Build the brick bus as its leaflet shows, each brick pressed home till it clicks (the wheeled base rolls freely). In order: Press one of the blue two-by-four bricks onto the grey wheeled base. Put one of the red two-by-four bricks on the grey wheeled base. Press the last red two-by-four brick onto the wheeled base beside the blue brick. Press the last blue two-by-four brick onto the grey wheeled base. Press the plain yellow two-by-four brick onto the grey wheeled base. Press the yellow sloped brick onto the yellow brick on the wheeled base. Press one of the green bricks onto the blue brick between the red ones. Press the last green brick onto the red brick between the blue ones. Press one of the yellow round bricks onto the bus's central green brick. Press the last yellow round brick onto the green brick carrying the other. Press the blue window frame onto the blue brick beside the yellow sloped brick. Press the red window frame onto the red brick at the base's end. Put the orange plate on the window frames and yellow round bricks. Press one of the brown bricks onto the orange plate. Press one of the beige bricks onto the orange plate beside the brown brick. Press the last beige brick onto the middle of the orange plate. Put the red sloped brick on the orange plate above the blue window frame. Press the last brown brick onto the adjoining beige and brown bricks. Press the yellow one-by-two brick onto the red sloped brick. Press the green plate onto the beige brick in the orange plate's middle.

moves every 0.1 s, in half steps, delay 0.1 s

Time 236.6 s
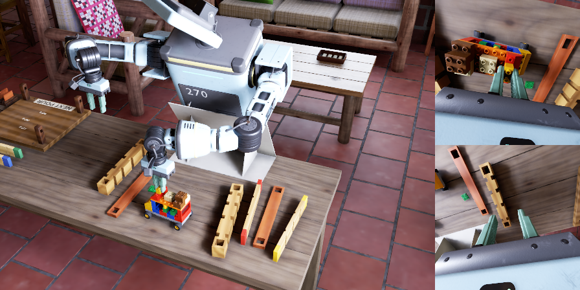C535 R380730641500600500413500549042e350695708 L442775573500600499412500547015e519719578

L504522501
hold
hold
L502512500502500498500
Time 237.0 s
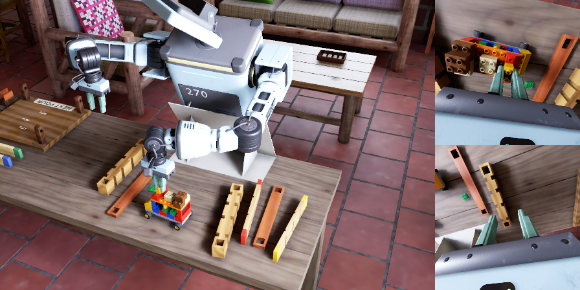C535 R380730641500600500413500549042e350696707 L442775573500600499412500547015e519720578

L502504500500500500511
L500502500
hold
hold
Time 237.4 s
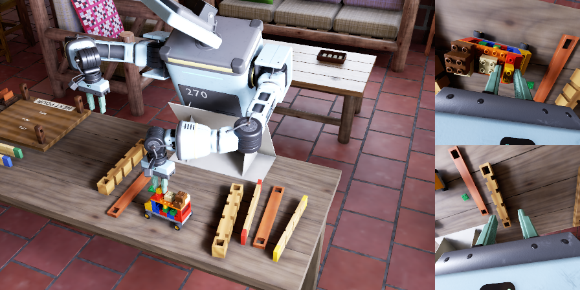C535 R379730640500600500413500549042e350696707 L442775573500600499412500547026e519720578

L500498500
L500492500
L500484500500500500525
L500474502500502500500
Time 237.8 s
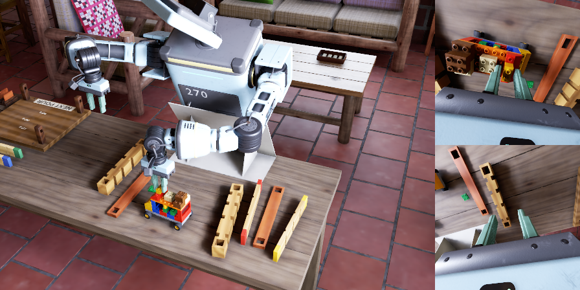C535 R379730640500600500413500549042e350696707 L442774573500600499412500547026e519719578

L499468506500504500500
L495468515500510500500
L492472525500518500500
L488480536500528500500
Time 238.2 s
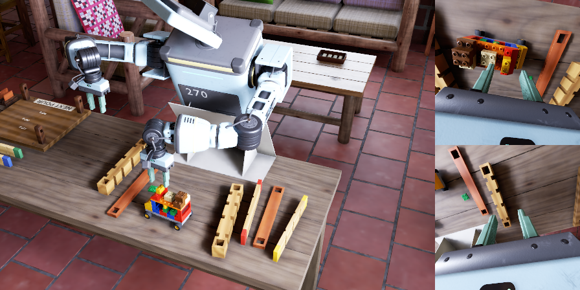C535 R379730640500600500413500549042e350695707 L441768575499600499415500552051e518717578

L484490544500536500500e483488505
L484498548500538498500
L484504546500538498500
L485516542500540500500
